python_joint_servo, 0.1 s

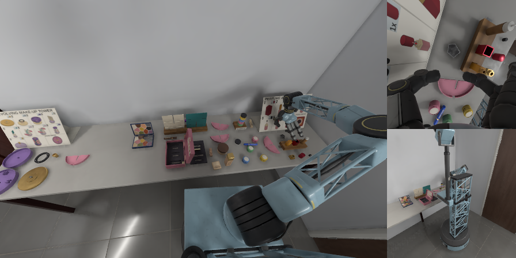R joints 72 70 61 83 103 -74 -18, 632 -540 907, -14 -21 -97, -91 -36 20, 48, tips 0 -36 158, 30 125 157, 0 35 161, -30 123 158. Torso joints 559. Base. Camera 16 199 1705, 63 -3 -78, -5 -100 0
arm.servo_j([1.259, 1.222, 1.059, 1.445, 1.804, -1.289, -0.316])
arm.gripper.move(0.048)
arm.move_thumb(0.000, -0.036, 0.158)
arm.move_index(0.030, 0.125, 0.157)
arm.move_middle(0.000, 0.035, 0.161)
arm.move_ring(-0.030, 0.123, 0.158)
torso.move(0.559)
base.move(0.000, 0.000, 0.000)

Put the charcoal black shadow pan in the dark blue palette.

arm.servo_j([1.214, 1.233, 1.021, 1.358, 1.879, -1.347, -0.038])
arm.move_thumb(0.000, -0.037, 0.158)
arm.move_index(0.030, 0.124, 0.157)
arm.move_ring(-0.030, 0.125, 0.157)
